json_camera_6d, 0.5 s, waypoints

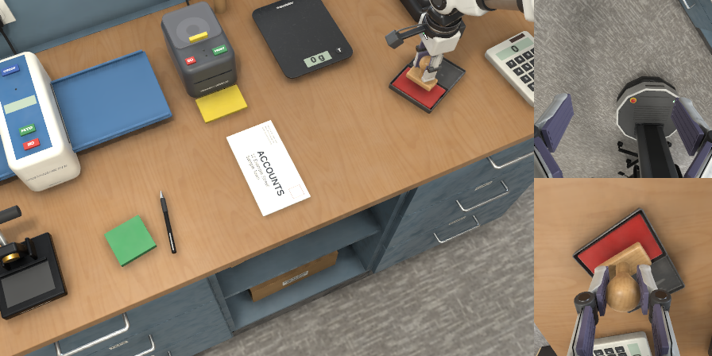R 330 -231 1167, 2 44 90, -30 -85 43, 29. L -321 510 756, 3 44 90, 36 -84 40, 96. Camera 1033, -3 -44 -90
{"right": {"position": [0.330, -0.231, 1.167], "rotation": [-0.954, 0.279, -0.110, -0.299, -0.854, 0.425], "gripper": 0.029}, "left": {"position": [-0.321, 0.510, 0.756], "rotation": [-0.931, -0.315, 0.183, 0.363, -0.841, 0.402], "gripper": 0.096}}

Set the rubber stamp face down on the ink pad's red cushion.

{"right": {"position": [0.332, -0.225, 1.171], "rotation": [-0.954, 0.278, -0.109, -0.298, -0.854, 0.427], "gripper": 0.000}, "left": {"position": [-0.321, 0.510, 0.755], "rotation": [-0.931, -0.315, 0.182, 0.363, -0.841, 0.401], "gripper": 0.096}}
